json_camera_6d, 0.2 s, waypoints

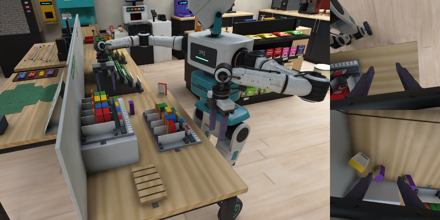R -357 -127 1405, 11 97 21, 97 -15 21, 76. L 215 93 942, 2 87 49, 31 46 -83, 67. Base. Camera 706, -3 -87 -49
{"right": {"position": [-0.357, -0.127, 1.405], "rotation": [-0.232, -0.178, 0.956, 0.967, -0.151, 0.206], "gripper": 0.076}, "left": {"position": [0.215, 0.093, 0.942], "rotation": [0.952, -0.165, 0.259, 0.306, 0.459, -0.834], "gripper": 0.067}, "base": [0.000, 0.000, 0.000]}

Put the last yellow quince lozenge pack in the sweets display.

{"right": {"position": [-0.395, -0.118, 1.397], "rotation": [0.042, -0.097, 0.994, 0.999, -0.004, -0.042], "gripper": 0.076}, "left": {"position": [0.221, 0.095, 0.936], "rotation": [0.952, -0.169, 0.257, 0.306, 0.453, -0.838], "gripper": 0.067}, "base": [0.000, 0.000, 0.000]}
